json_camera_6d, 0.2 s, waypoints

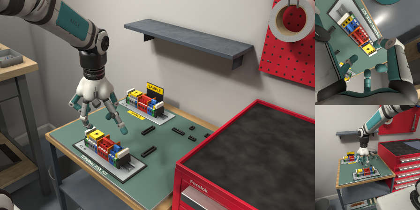R -188 42 895, -7 84 54, -75 -40 53, 103, tips 0 -125 122, 34 -11 147, 16 22 108, -16 22 108, -34 -11 147. Base. Camera 650, 3 -86 -50
{"arm": {"position": [-0.188, 0.042, 0.895], "rotation": [-0.663, 0.366, -0.653, -0.746, -0.400, 0.533], "gripper": 0.103, "thumb": [0.000, -0.125, 0.122], "index": [0.034, -0.011, 0.147], "middle": [0.016, 0.022, 0.108], "ring": [-0.016, 0.022, 0.108], "little": [-0.034, -0.011, 0.147]}, "base": [0.000, 0.000, 0.000]}

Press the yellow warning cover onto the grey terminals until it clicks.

{"arm": {"position": [-0.140, 0.032, 0.771], "rotation": [-0.663, 0.362, -0.656, -0.748, -0.354, 0.561], "gripper": 0.103, "thumb": [0.000, -0.126, 0.122], "index": [0.035, -0.011, 0.147], "middle": [0.016, 0.022, 0.108], "ring": [-0.016, 0.022, 0.108], "little": [-0.035, -0.011, 0.147]}, "base": [0.000, 0.000, 0.000]}
